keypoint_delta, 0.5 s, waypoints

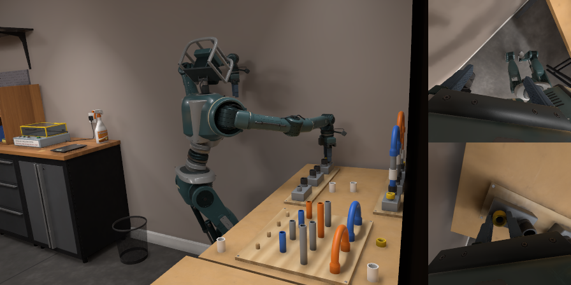R 567 524 1848, 0 100 -1, 9 -1 -100, 29. L 113 173 2140, 0 100 -1, 7 -1 -100, 110. Base. Camera 585, -2 21 98, 100 8 0

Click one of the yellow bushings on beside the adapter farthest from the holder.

R501519500501501471495501529 L503501501499500499499500499 B500500500
